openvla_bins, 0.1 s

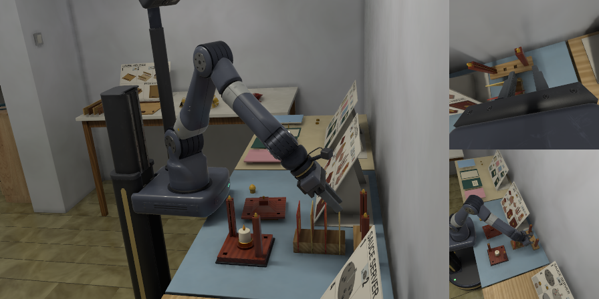R 305 147 1240, 68 72 12, -22 36 -91, 35. Base. Camera 777, -10 -94 -34

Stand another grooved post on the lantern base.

140 127 127 128 128 128 82 128 128 128
